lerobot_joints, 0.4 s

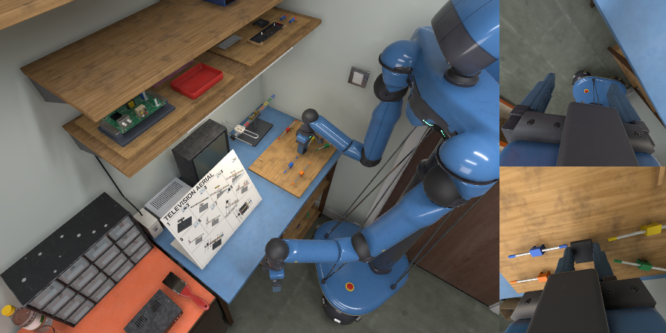R joints 34 -10 126 0 -112 7, 323 -379 66, 6 -4 -100, -65 -76 0, 35. L joints 6 17 96 0 -113 -6, 528 260 76, 0 0 -100, 0 -100 0, 94. Torso joints 683. Base. Camera 591 642 1196, 1 -63 -77, -100 4 -4
{"right_j1.pos": 33.8, "right_j2.pos": -9.8, "right_j3.pos": 125.6, "right_j4.pos": -0.2, "right_j5.pos": -111.9, "right_j6.pos": 7.0, "right_grip.pos": 37, "left_j1.pos": 5.7, "left_j2.pos": 17.1, "left_j3.pos": 95.5, "left_j4.pos": 0.0, "left_j5.pos": -112.6, "left_j6.pos": -5.7, "left_grip.pos": 100, "t1.pos": 683.1, "forward.pos": 0.0, "left.pos": 0.0, "turn_left.pos": 0.0}

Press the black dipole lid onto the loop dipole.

{"right_j1.pos": 32.7, "right_j2.pos": -0.1, "right_j3.pos": 125.1, "right_j4.pos": -0.1, "right_j5.pos": -113.6, "right_j6.pos": 7.2, "right_grip.pos": 0, "left_j1.pos": 5.7, "left_j2.pos": 17.2, "left_j3.pos": 95.4, "left_j4.pos": -0.1, "left_j5.pos": -112.6, "left_j6.pos": -5.7, "left_grip.pos": 100, "t1.pos": 683.1, "forward.pos": -0.1, "left.pos": 0.0, "turn_left.pos": 0.0}
